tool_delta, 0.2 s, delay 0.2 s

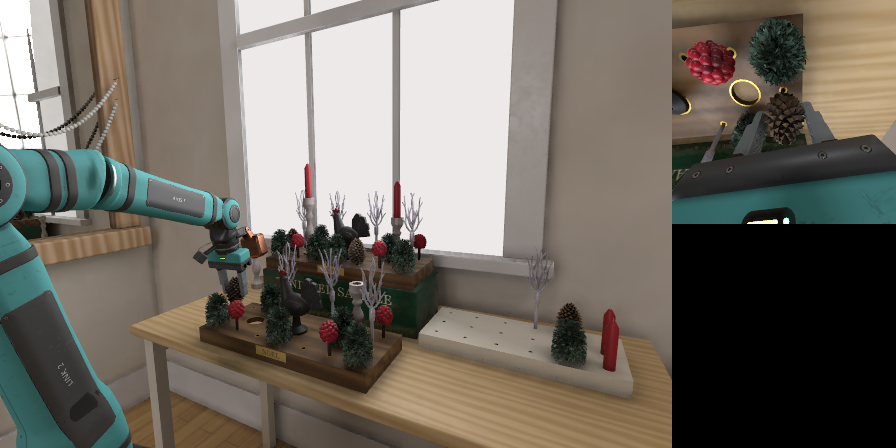R -291 328 987, 7 99 16, -92 0 39, 51. Camera 445, 0 15 99, 100 2 0

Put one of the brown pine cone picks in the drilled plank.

R501500504500500500495
